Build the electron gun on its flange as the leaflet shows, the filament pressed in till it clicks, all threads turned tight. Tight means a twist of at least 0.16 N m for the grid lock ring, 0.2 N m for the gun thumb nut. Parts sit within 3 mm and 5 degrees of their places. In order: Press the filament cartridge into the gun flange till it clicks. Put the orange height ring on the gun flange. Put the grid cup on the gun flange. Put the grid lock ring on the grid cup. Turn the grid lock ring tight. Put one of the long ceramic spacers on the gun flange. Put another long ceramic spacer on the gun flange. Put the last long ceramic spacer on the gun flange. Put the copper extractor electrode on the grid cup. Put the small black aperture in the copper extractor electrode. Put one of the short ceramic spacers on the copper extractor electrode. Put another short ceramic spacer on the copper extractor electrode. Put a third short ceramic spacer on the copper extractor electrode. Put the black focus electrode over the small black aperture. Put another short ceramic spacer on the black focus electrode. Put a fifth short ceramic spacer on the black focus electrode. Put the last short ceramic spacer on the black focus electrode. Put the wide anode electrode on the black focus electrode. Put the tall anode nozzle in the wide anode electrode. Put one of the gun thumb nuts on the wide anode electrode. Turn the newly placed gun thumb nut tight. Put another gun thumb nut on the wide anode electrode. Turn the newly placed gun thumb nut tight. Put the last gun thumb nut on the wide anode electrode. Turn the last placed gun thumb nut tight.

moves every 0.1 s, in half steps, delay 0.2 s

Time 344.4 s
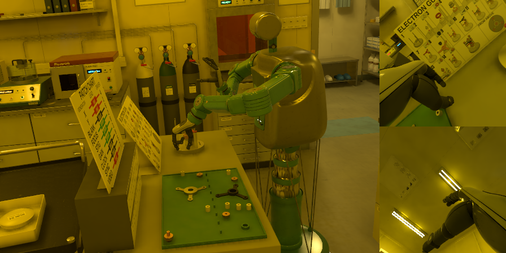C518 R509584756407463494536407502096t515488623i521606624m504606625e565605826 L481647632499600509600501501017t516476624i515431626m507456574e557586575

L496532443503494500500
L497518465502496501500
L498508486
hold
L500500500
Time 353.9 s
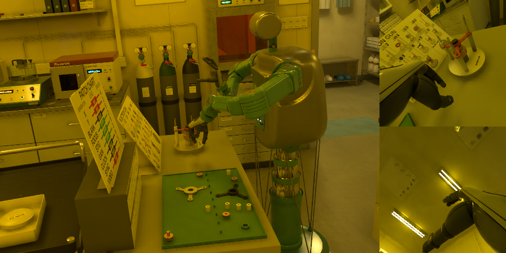C518 R509584756407463494537407502096t515488623i521606624m504606625e565605826 L500648660505599511590501455014t515474624i515432626m506457574e551586579

B500500501
B500498510
B499494525
B498489541
B498486554
B498484562
B498483564
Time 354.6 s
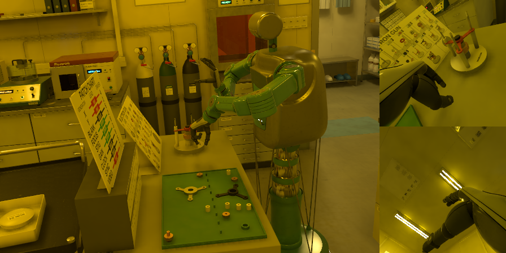C518 R505584750408463485536407506096t515488623i521606624m504606625e551605824 L504648653504599511593501464014t515474624i515432626m506457574e565586577

B498484561
B498486553
B498490541
B499494525
hold
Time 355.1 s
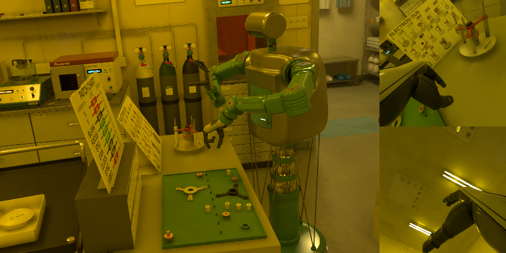C518 R496584735414463465534407514096t515488623i521606624m504606625e525605817 L517648640501599512599501486014t515474624i515432626m506457574e593586579

hold
hold
hold
hold
hold
